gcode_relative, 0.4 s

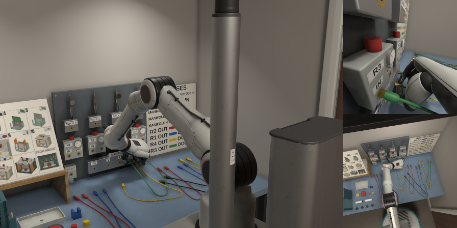R 848 -204 44, 50 -14 -86, -11 -99 10, 0, tips 23 53 155, 26 78 158, 9 64 89, -15 62 79, -31 60 72. Base. Camera -507 652 689, 75 -61 -25, -63 -77 -1

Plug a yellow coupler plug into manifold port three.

G91 G1 X0.6 Y-0.4 Z0.6 A0.0 B0.0 C0.0 S0.2
M100 (base) -0.3 0.0 0.0
